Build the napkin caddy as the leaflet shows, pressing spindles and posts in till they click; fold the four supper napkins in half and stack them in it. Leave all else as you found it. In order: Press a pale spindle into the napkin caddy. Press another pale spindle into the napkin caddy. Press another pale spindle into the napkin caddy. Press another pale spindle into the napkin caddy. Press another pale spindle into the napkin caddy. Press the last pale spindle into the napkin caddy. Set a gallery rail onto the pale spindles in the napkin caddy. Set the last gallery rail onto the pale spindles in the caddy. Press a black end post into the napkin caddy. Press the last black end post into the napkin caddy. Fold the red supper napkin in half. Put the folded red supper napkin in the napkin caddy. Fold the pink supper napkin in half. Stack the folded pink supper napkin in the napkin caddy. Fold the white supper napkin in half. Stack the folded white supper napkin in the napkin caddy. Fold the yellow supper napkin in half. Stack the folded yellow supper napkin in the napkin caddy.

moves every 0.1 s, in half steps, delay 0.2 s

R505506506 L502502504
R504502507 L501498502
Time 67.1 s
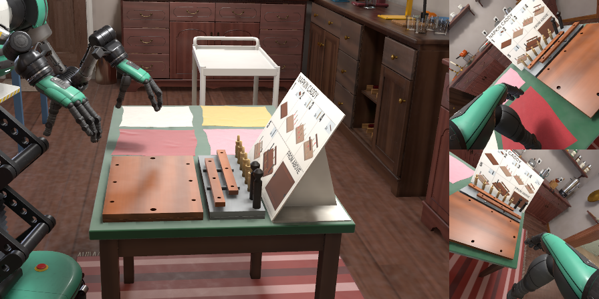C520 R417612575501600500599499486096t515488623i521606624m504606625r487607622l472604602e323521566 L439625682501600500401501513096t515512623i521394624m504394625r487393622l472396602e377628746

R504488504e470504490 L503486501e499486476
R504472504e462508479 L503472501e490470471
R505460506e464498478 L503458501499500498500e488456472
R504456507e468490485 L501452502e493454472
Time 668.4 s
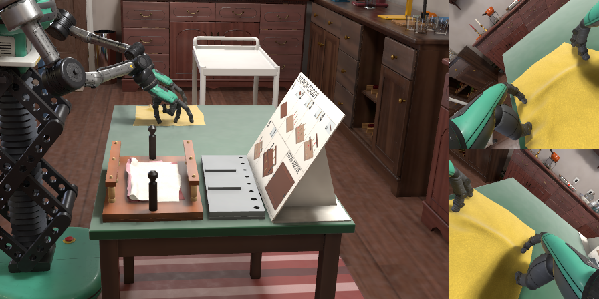C520 R454658752498600504599501511067t512521624i521577625m504632618r490538559l479537555e393605673 L447658800500600496401499488067t510478624i521424626m504369618r490462558l479463555e351593833

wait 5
L504512503500500500500
hold
L503510501502500499500
hold
L503510501500500500500
hold
hold
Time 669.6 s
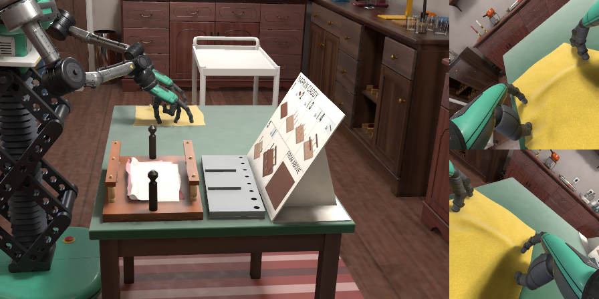C520 R454658752498600504599501511068t513521624i521577625m504632618r490538559l479537555e393605673 L447658800501600496401500489067t510478624i521424626m504369618r490462558l479463555e351593833

Li500507500
Li500508501
Li500508500
Li500510499
Li500511498
Li500509499
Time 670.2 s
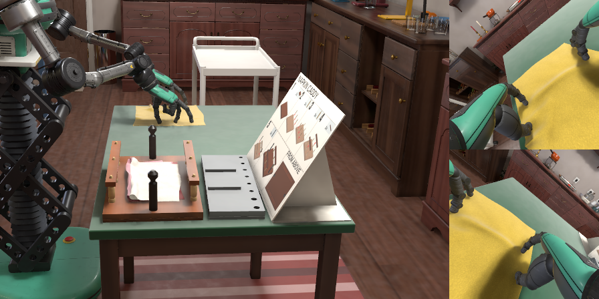C520 R454658752498600504599501511068t513521624i521576625m504632618r490538559l479537555e393605673 L447658800501600496401501489065t511478624i521428627m504369618r490462558l479463555e351593834

hold
hold
Lt501501500
hold
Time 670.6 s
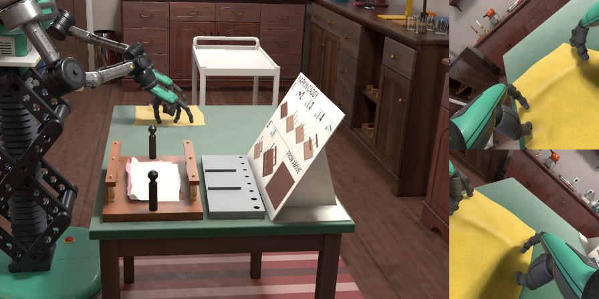C520 R454658752498600504599501511068t513521624i521576625m504632618r490538559l479537555e393605673 L447658800501600496401500489059t511478624i521439625m504369618r490462558l479463555e351593834

L504510503
hold
Ri500492500
Ri501493501
R503510501i501493501
Ri500492500
Ri500490500
Ri500489499
Ri499488498
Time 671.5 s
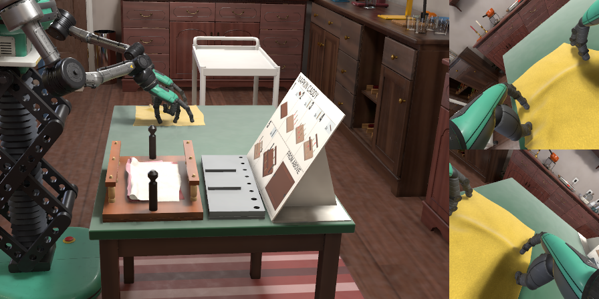C520 R455658752499600504599500511065t512521624i522573627m504632618r490538559l479537555e393605673 L447658800501600496401500489059t511478624i521439625m504369618r490462558l479463555e351593834

Ri499487498
Ri499488498
Ri499488497
Ri499487496
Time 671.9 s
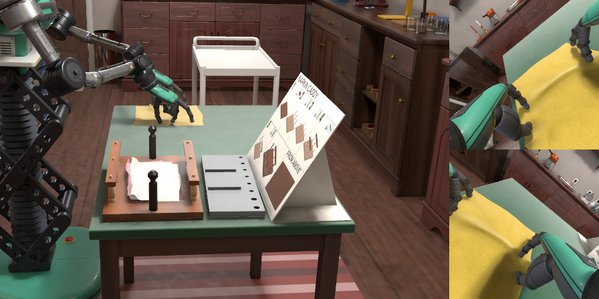C520 R455658752499600504599500511060t512522624i522562626m504632618r490538559l479537555e393605673 L447658800501600496401500489059t511478624i521439625m504369618r490462558l479463555e351593834

hold
hold
hold
hold
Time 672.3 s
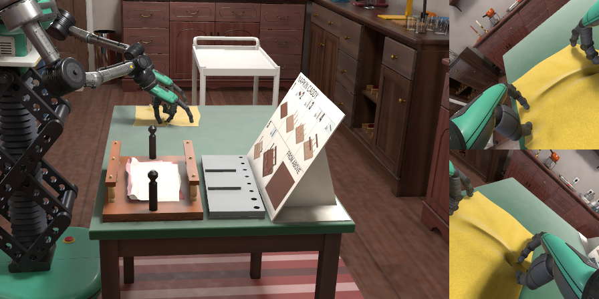C520 R454658752498600504599501511052t512523624i521550623m504632618r490538559l479537555e393605673 L447658800501600496401500489059t511478624i521439625m504369618r490462558l479463555e351593834

hold
Li500508499
Li500510498
Li499510497
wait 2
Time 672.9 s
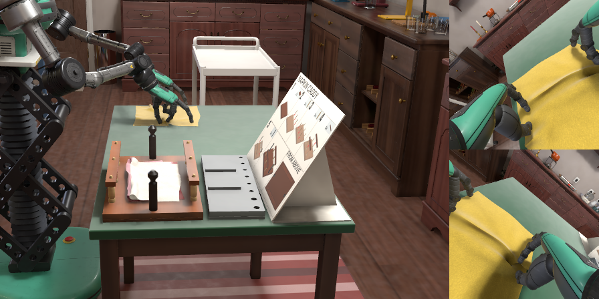C520 R454658752498600504599501511052t512523624i521550623m504632618r490538559l479537555e393605673 L447658800501600496401500489055t511478624i521447624m504369618r490462558l479463555e351593834

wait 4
Ri500508501
Ri499507501
Ri499508501
Ri500510501
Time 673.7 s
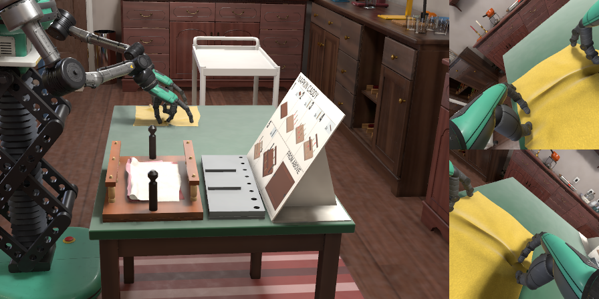C520 R454658752498600504599501511055t512523624i521555623m504632618r490538559l479537555e393605673 L447658800501600496401500489053t511478624i520450622m504369618r490462558l479463555e351593834

Ri500510501
Ri501511501
Ri501512501
Ri501511501
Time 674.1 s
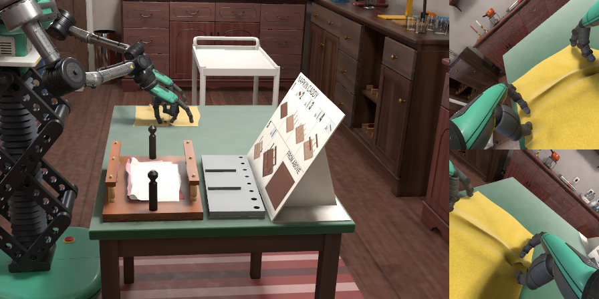C520 R454658752498600504599501511060t512523624i520565624m504632618r490538559l479537555e393605673 L447658800501600496401500489053t511478624i520450622m504369618r490462558l479463555e351593834

hold
hold
hold
hold
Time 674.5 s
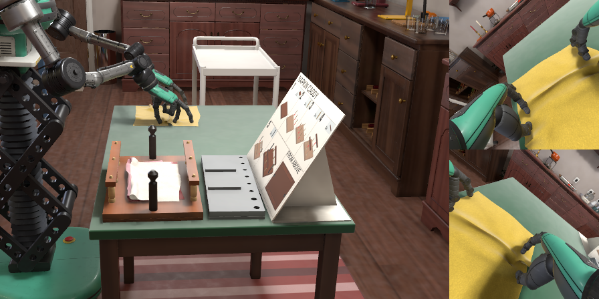C520 R454658752498600504599501511065t512523624i521574625m504632618r490538559l479537555e393605673 L447658800501600496401500489053t511478624i520450622m504369618r490462558l479463555e351593834

hold
Li500491501
Li500493501
Li500491501
Li500490502
Li500489502
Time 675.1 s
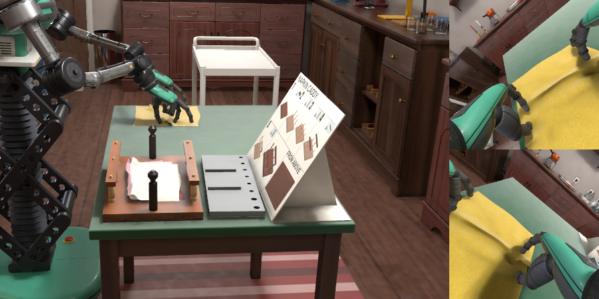C520 R454658752498600504599501511065t512523624i521575625m504632618r490538559l479537555e393605673 L447658800501600496401500489056t511478624i520444623m504369618r490462558l479463555e351593834

Li501489501
Li501491500
hold
hold
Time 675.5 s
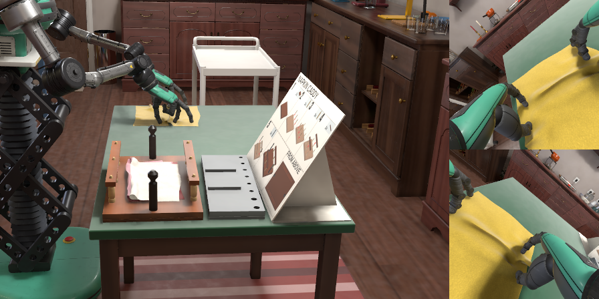C520 R454658752498600504599501511065t512523624i521575625m504632618r490538559l479537555e393605673 L447658800501600496401500489063t511478624i521431625m504369618r490462558l479463555e351593834

hold
Li500506500
hold
hold
hold
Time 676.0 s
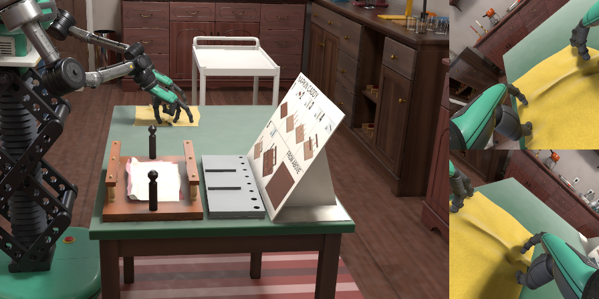C520 R454658752498600504599501511065t512523624i521575625m504632618r490538559l479537555e393605673 L447658800501600496401500489063t511478624i521431625m504369618r490462558l479463555e351593834

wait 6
L504512503
L504512503499500503500
hold
L504512503499500503500
hold
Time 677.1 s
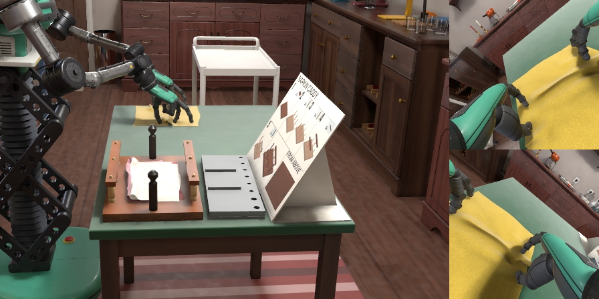C520 R454658752499600504599501511065t512523624i521575625m504632618r490538559l479537555e393605673 L447658800500600496401500489062t511478624i521433625m504369618r490462558l479463555e351593834

L504512503501498502500
hold
L503510501501500502500
hold
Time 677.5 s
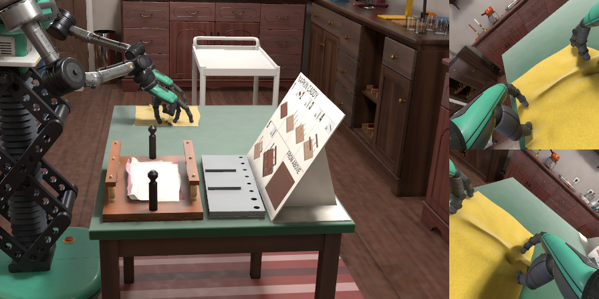C520 R454658752499600504599501511065t512523624i521575625m504632618r490538559l479537555e393605673 L447658800499600496401499489062t511478624i521433625m504369618r490462558l479463555e351593833

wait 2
Li500507500
hold
Li500507500
L501512502i500509499
Li500510498
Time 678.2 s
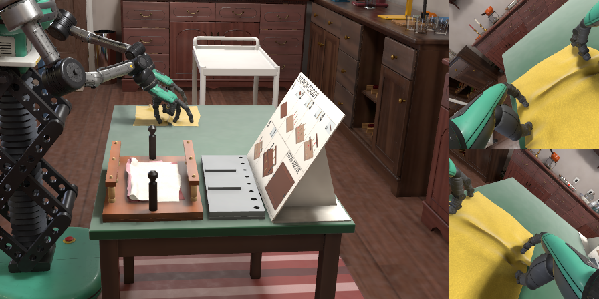C520 R454658752498600504599501511065t512523624i521575625m504632618r490538559l479537555e393605673 L447658800499600496401499489062t511478624i521434626m504369618r490462558l479463555e352593833

Lt500500499i500511498
Li499511497
hold
hold
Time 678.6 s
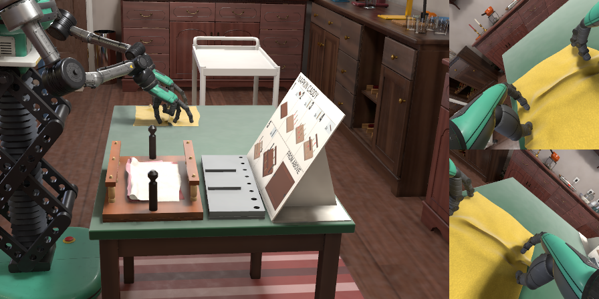C520 R454658752498600504599501511065t512523624i521575625m504632618r490538559l479537555e393605673 L447658800499600496401499489056t511477624i521444625m504369618r490462558l479463555e351593833

hold
L505504502
L506502504
L506498504
L509494504
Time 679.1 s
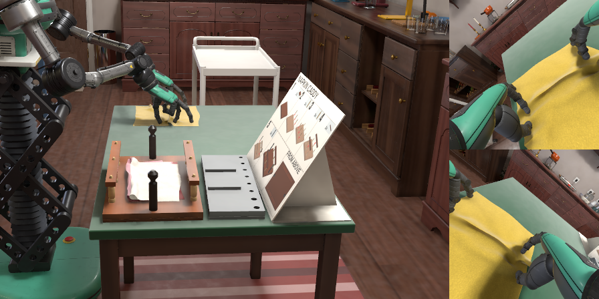C520 R454658752498600504599501511065t512523624i521575625m504632618r490538559l479537555e393605673 L447658800498600496401498489053t511477623i521450623m504369618r490462558l479463555e352593833

L513492504499500498500
L515492503
L517498503
L517504503
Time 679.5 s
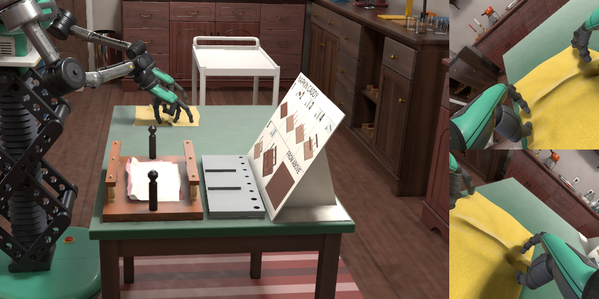C520 R454658752498600504599501511065t512523624i521575625m504632618r490538559l479537555e393605673 L448656800499600496401499489054t511478623i521450623m504369618r490462558l479463555e352592834

L513506504
L511506504
L508506503
hold
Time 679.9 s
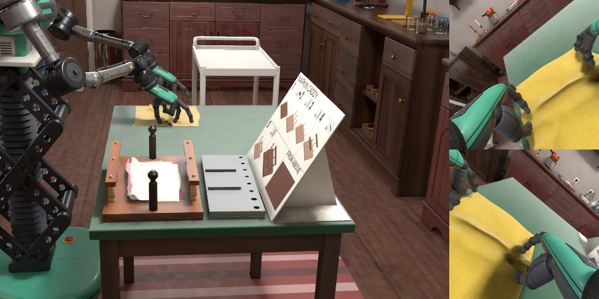C520 R454658752498600504599501511065t512523624i521575625m504632618r490538559l479537555e393605673 L450655800499600496401499489054t511478623i521450623m504369618r490462558l479463555e354593833

hold
Lt499507501i500493503
Lt498507501
Lt498505501
hold
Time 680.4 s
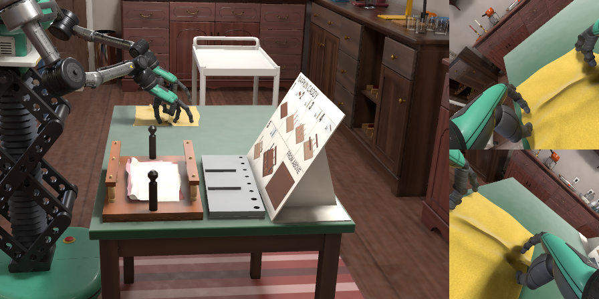C520 R454658752498600504599501511065t512523624i521575625m504632618r490538559l479537555e393605673 L451655800500600496401499489061t510483624i521445625m504369618r490462558l479463555e354593833

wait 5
L504510503
L501514502498498501500
L501516502
L503512501
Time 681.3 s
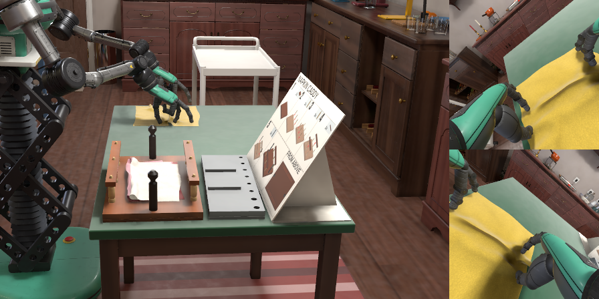C520 R454658752498600504599501511065t512523624i521575625m504632618r490538559l479537555e393605673 L450656800499600496401499489064t509485624i521443626m504369618r490462558l479463555e354593833

L504510500501500502500
hold
hold
hold
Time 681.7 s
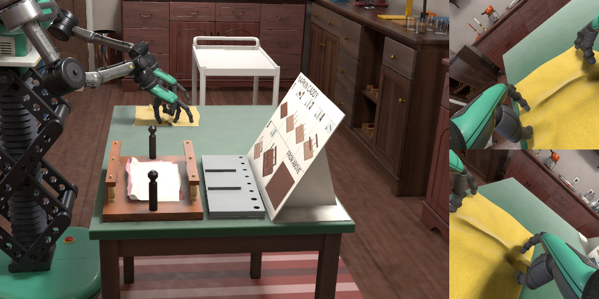C520 R454658752498600504599501511065t512523624i521575625m504632618r490538559l479537555e393605673 L450657800499600495401498488064t509485624i521443626m504369618r490462558l479463555e354593833

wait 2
L504510503
L504512503
L505512502
L505512502
L504514503
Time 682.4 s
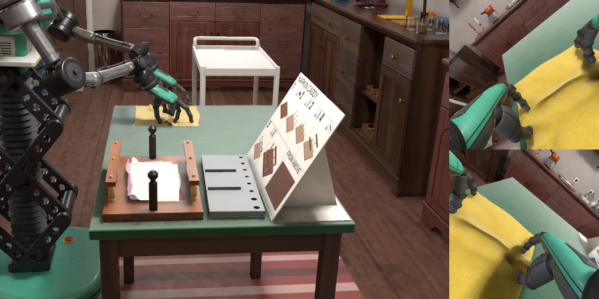C520 R454658752498600504599501511065t512523624i521575625m504632618r490538559l479537555e393605673 L450658800499600495401498488063t509485624i520444625m504369618r490462558l479463555e354593832

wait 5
L504514503
hold
hold
Lt502498499
Lt504498499
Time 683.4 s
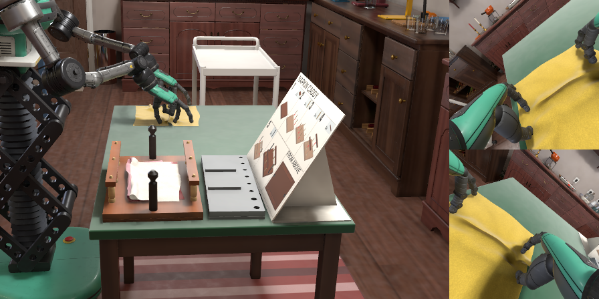C520 R454658752499600504599501511065t512523624i521575625m504632618r490538559l479537555e393605673 L450658800499600495401498488063t509485624i520445625m504369618r490462558l479463555e354594832

Lt502499499
Lt499500500
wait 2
Lt499500500
L501514502500500500500
hold
L501514502500500500500
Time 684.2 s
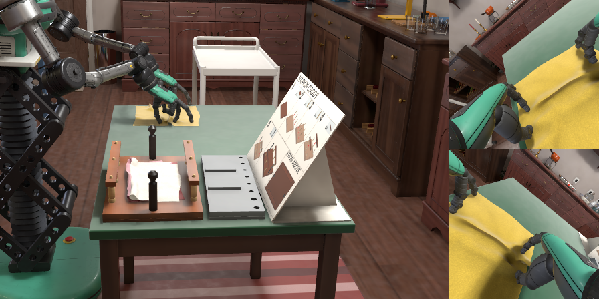C520 R454658752499600504599501511065t512523624i521575625m504632618r490538559l479537555e393605673 L451658800499600495401499488062t510484623i520445625m504369618r490462558l479463555e354594832

L501514502502500499500
L501514502501500497500
Lt499502501
L502514504t501503501
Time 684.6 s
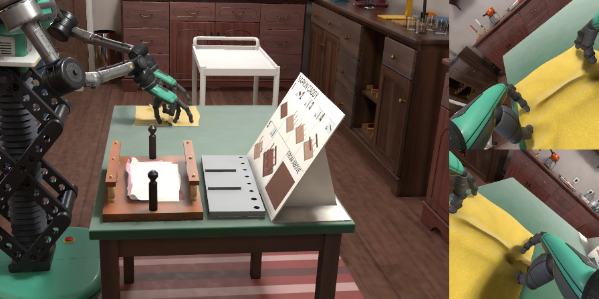C520 R454658752499600504599501511065t512523624i521575625m504632618r490538559l479537555e393605673 L450658800501600496401500489062t510483623i520445625m504369618r490462558l479463555e353594832

Lt502505502
L502514504t504505502
Lt505506501
Lt505507500
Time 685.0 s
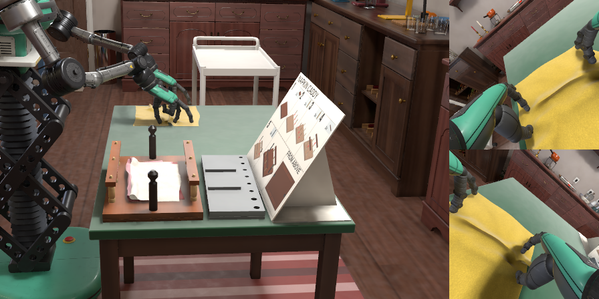C520 R454658752499600504599501511065t512523624i521575625m504632618r490538559l479537555e393605673 L450658800502600495401501489062t511484624i520443626m504369618r490462558l479463555e353594832

Lt505507500
Lt505507500
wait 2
Lt501491500
Lt500480500
Lt500480500
Lt502477498
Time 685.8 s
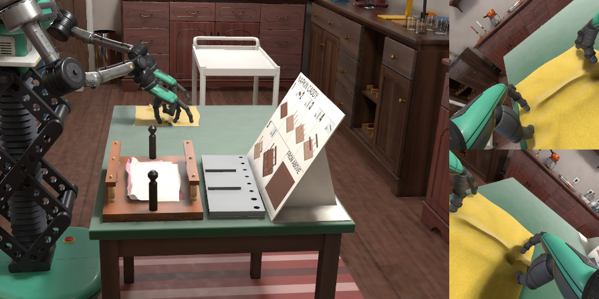C520 R454658752498600504599501511065t512523624i521575625m504632618r490538559l479537555e393605673 L450658800502600496401501489063t512484624i520443626m504369618r490462558l479463555e353593832

Lt505471495
L509516504t506470494
Lt507471493
Lt505480493
